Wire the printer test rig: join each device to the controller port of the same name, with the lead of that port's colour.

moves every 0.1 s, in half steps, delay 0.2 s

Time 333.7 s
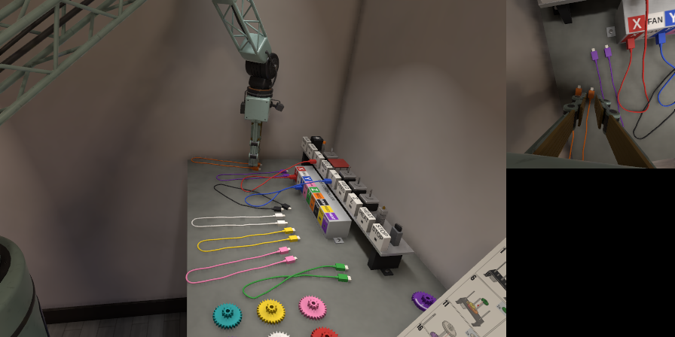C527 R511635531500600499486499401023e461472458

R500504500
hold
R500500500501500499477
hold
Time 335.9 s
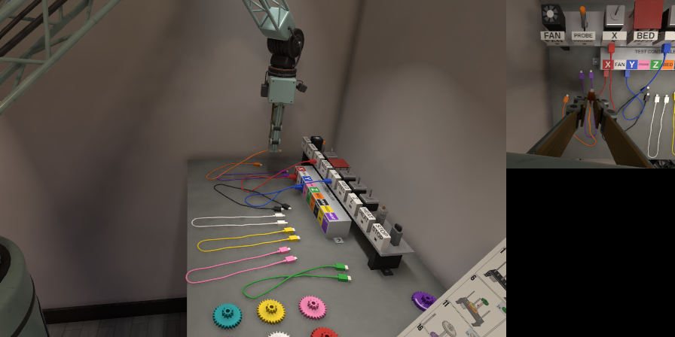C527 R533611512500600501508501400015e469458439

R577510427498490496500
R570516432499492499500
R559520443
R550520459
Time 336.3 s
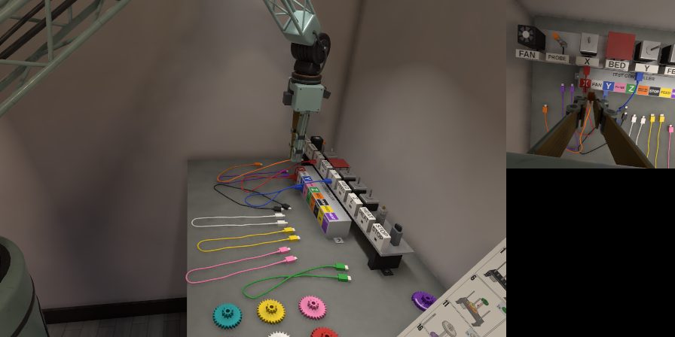C527 R547612498501600501516501401015e478459431

R536512479
R527504495
hold
hold
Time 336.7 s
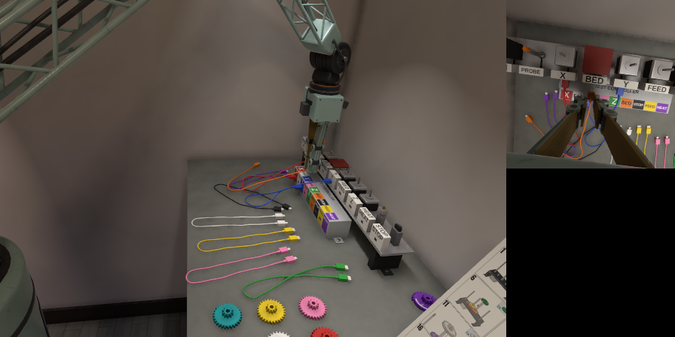C527 R557615491500600500517500401015e484462429

R500500500500500497500
R500500500
hold
hold
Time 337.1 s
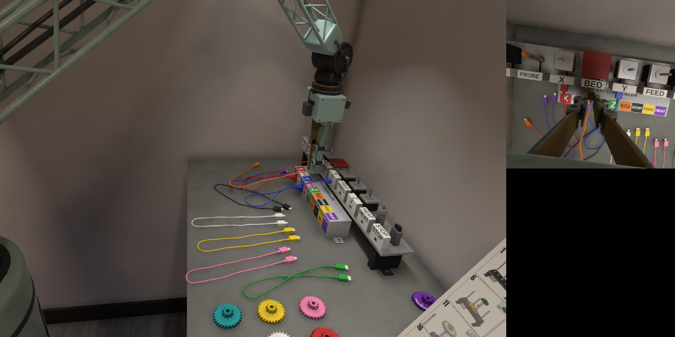C527 R558615491502600500517500401015e484462429

R504500501
R507500501
R510500501
R510500501
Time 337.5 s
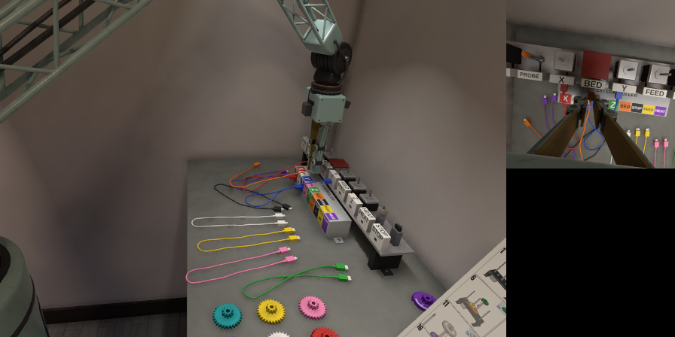C527 R558615492502600500517500401015e484462429

R511500503
R511500503
R511500503
hold
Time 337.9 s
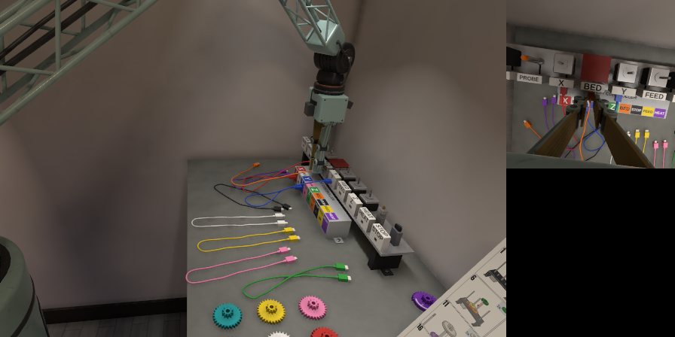C527 R560615492501600500517500401015e485464430

hold
R511500503
R514500502
R517500502
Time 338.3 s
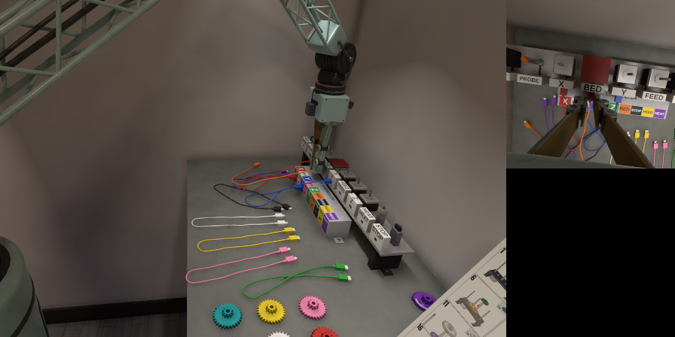C527 R560615492500600499517499401015e485464430

R516500504
R511500503
hold
hold
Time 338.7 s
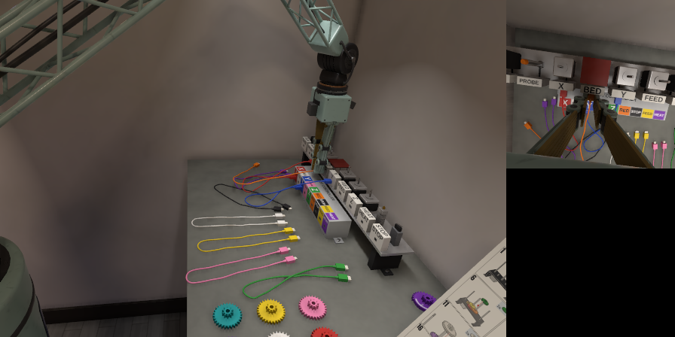C527 R561615492500600500517499401015e486465430

R503500500
R497500500
R496500499
hold
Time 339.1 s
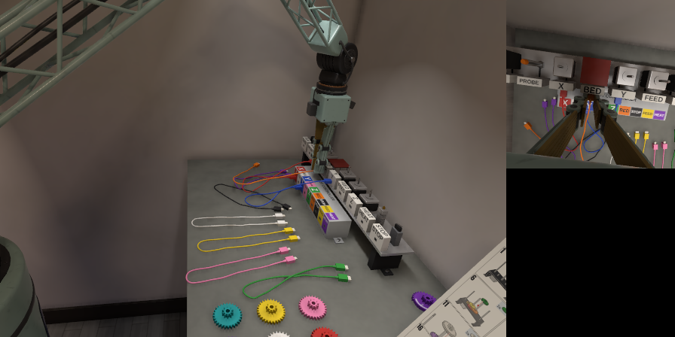C527 R561616492502600501516500401015e485464429

hold
R499500499499500501510
R500500500500500500508
hold
